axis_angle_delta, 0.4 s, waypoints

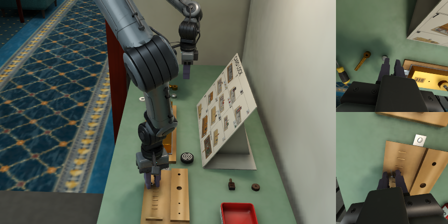R 211 -262 21, 0 0 -100, 94 34 0, 20. L 330 305 132, 0 0 -100, 0 -100 0, 16. Base. Camera 262 -1110 849, -1 84 -54, 100 2 2

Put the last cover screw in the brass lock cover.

right position: 0.0 0.0 -0.1; rotation: -0.45 0.89 -0.04 0.1; gripper: 0.7
left position: 0.0 0.0 0.0; gripper: 1.6
base: 0.0 0.0 0.0
